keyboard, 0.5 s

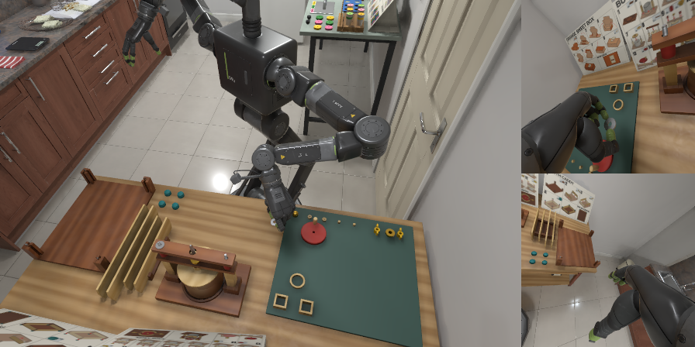R -470 605 1162, 0 100 0, -74 0 -67, 96, tips 15 -12 123, 21 106 124, 4 106 125, -13 107 122, -28 104 102. L 14 861 562, 0 100 1, -41 -1 91, 11, tips 18 -28 106, 18 -63 108, 6 -45 64, -10 -42 57, -22 -41 52. Base. Camera 1042, -3 74 67, 100 4 0

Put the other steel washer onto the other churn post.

L> a75 r54 s75 e18 x4
